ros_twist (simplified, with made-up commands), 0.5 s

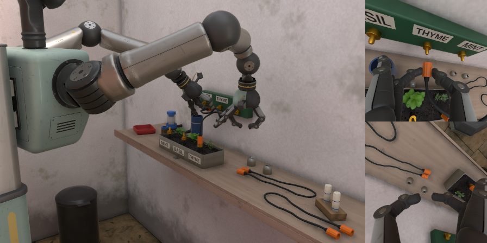R 604 -383 1007, 14 7 -99, -37 93 1, 20, tips 0 -20 129, 23 101 131, 0 18 130, -23 102 129. L 758 -114 1016, 58 -38 -72, -27 -92 27, 12, tips 0 18 144, 23 -83 144, 0 -12 146, -23 -77 145. Base. Camera -482 -989 1349, 75 61 -25, 64 -77 1

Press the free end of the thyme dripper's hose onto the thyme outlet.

right_twist: {linear: {x: -0.001, y: 0.001, z: 0.000}, angular: {x: 0.00, y: 0.00, z: 0.00}}
right_gripper: {position: 0.020}
right_thumb: {thumb_x: 0.000, thumb_y: 0.000, thumb_z: 0.000}
right_index: {index_x: 0.000, index_y: 0.000, index_z: 0.000}
right_middle: {middle_x: 0.000, middle_y: 0.000, middle_z: 0.000}
right_ring: {ring_x: 0.000, ring_y: 0.000, ring_z: 0.000}
left_twist: {linear: {x: 0.014, y: -0.003, z: -0.002}, angular: {x: 0.00, y: 0.00, z: 0.01}}
left_gripper: {position: 0.001}
left_thumb: {thumb_x: 0.000, thumb_y: 0.000, thumb_z: 0.000}
left_index: {index_x: 0.000, index_y: 0.000, index_z: 0.000}
left_middle: {middle_x: 0.000, middle_y: 0.000, middle_z: 0.000}
left_ring: {ring_x: 0.000, ring_y: 0.000, ring_z: 0.000}
cmd_vel: {linear: {x: 0.000, y: 0.000}, angular: {z: 0.000}}
